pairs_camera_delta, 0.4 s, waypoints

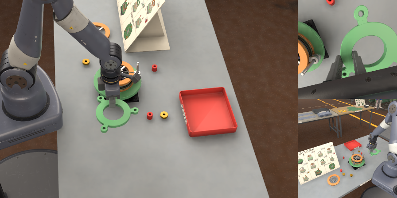R -130 7 1740, -4 64 77, 15 76 -63, 25. Base. Camera 2277, 5 -64 -77

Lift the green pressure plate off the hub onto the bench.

position x=-4 y=+70 z=+53 rotation rx=-0.2 ry=-0.2 rz=-0.1 grip=-25 | base forward=+1 left=-1 turn_left=+0.0
